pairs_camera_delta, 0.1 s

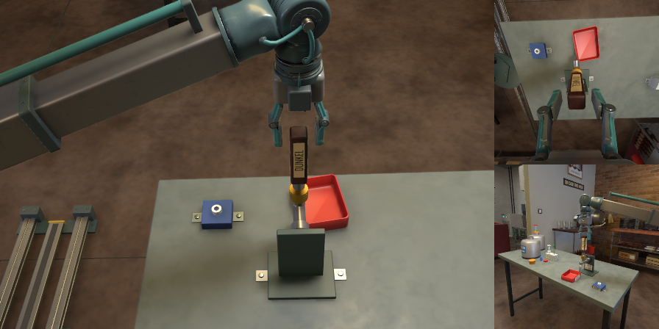R 81 -46 924, 7 69 72, 100 -4 -6, 52. Base. Camera 919, -7 -69 -72

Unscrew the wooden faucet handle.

position x=+1 y=+14 z=+14 rotation rx=+0.0 ry=+0.0 rz=-0.1 | base forward=+0 left=+0 turn_left=+0.0
